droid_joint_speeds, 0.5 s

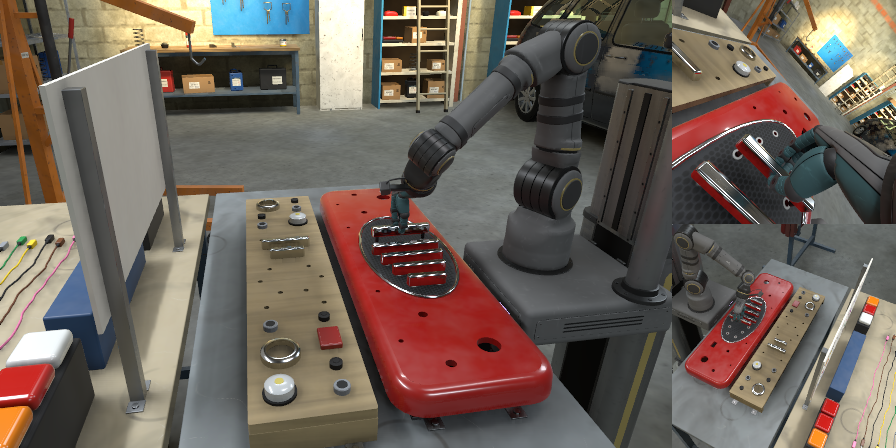R joints -24 -5 -10 132 -41 69 125, 345 -42 957, 1 -2 -100, -1 -100 2, 9, tips 13 28 104, 18 50 105, 3 50 105. Torso joints 520. Base. Camera 623 846 1374, -15 -90 -41, -99 16 0

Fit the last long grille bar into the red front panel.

[0.01, 0.05, -0.01, 0.03, -0.02, -0.07, 0.04, 1.00, 0.000, 0.000, 0.000, 0.000, 0.000, 0.000, 0.000, 0.000, 0.000, 0.000, 0.000, 0.000, 0.000]
